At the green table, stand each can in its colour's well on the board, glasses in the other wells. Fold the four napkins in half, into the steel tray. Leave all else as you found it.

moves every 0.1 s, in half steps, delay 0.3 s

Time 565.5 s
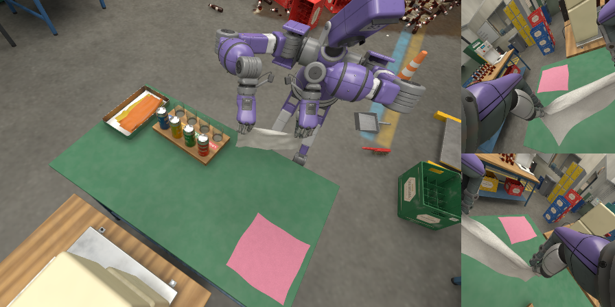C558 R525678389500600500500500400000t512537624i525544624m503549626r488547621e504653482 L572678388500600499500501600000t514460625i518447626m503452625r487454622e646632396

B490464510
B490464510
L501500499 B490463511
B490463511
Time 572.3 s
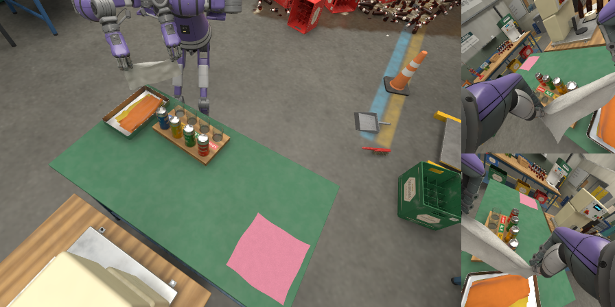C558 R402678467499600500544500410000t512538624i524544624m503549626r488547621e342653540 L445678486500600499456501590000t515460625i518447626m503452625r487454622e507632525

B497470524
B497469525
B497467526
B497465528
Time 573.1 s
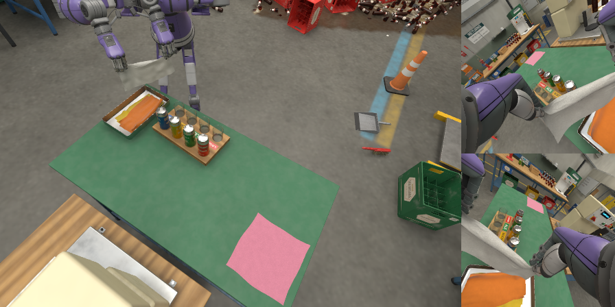C558 R397678464499600500556500417000t512538624i524544624m503549626r488547621e327653529 L437678489501600499444501583000t515460625i518447626m503452625r487454622e493632537

B496461531
B496460531
B497461531
B497460532
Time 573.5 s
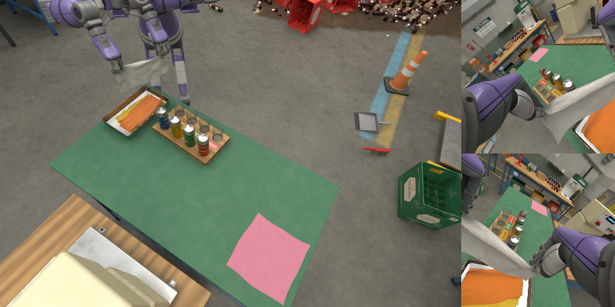C558 R393678462500600500563500423000t512538624i524544624m503549626r488547621e318653520 L431678491501600499437501578000t515460625i518447626m503452625r487454622e483632543

B497460531
B496460531
B496462530
B497464529
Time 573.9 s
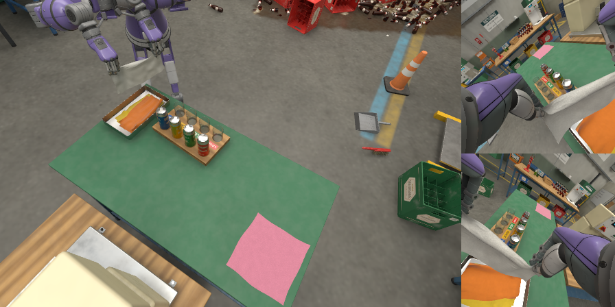C558 R390678459500600500570500429000t512538624i524544623m503549626r488547621e310653510 L425678492501600500430501571000t515460625i518447626m503452625r487454622e472632549

B497465528
B497465528
B497467526
B497468525
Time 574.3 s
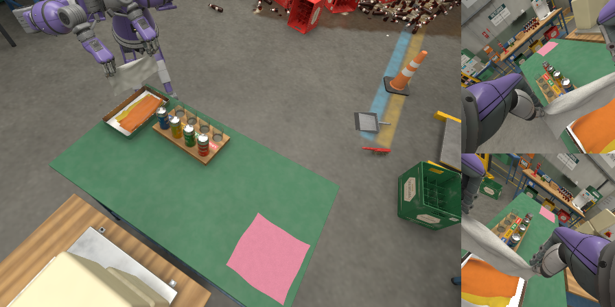C558 R387678457500600500576500436000t512538624i524544623m503549626r488547621e303653500 L419678492501600500424501565000t515460625i518447626m503452625r487454622e460632553

B497469524
B497473522
B497475520
B498477518
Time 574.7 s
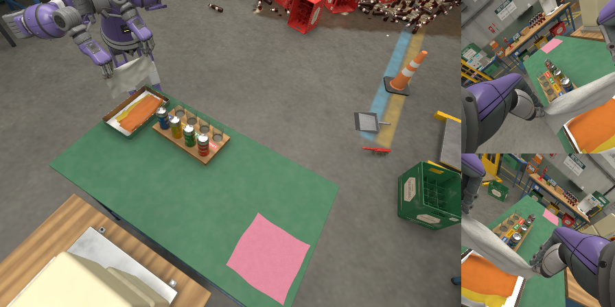C558 R385678454500600500582500442000t512538624i524544623m503549626r488547621e298653490 L414678492501600500419501558000t515460625i518447626m503452625r487454622e450632556

B498479517
B498482514
B498484513
B499487511
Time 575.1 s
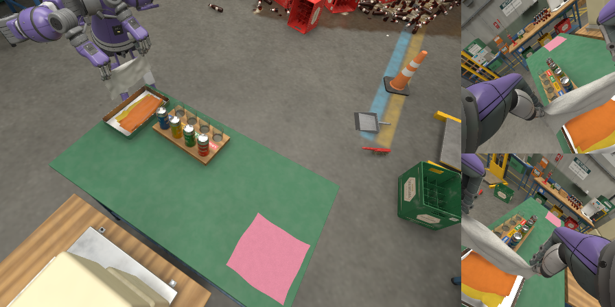C558 R384678452500600500585500447000t512538624i524544623m503549626r488547621e294653482 L410678492501600500415501553000t515460625i518447626m503453625r487454622e442632558

B499490508
B499492505
B499495504
hold
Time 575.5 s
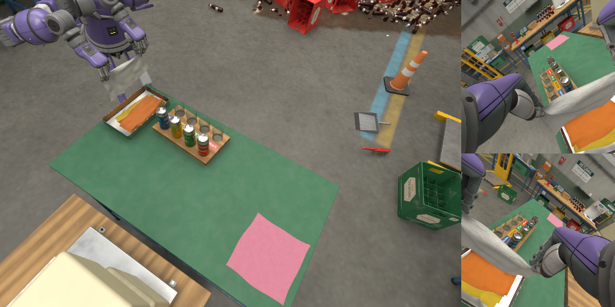C558 R383678451500600500587500451000t512538624i524544623m503549626r488547621e292653477 L408678491501600500413501549000t515460625i518447626m503453625r487454622e437632559

hold
hold
hold
hold
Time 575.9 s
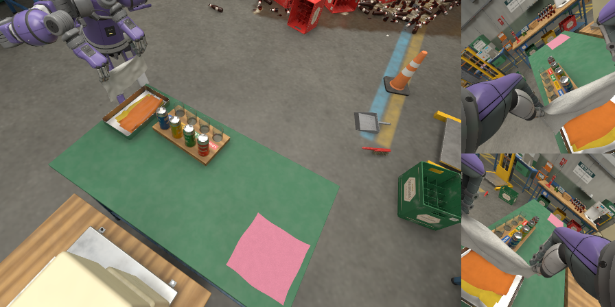C558 R382678450500600500588500452000t512538624i524544623m503549626r488547621e291653476 L407678491501600500412501548000t515460625i518447626m503453625r487454622e436632559

hold
hold
hold
hold
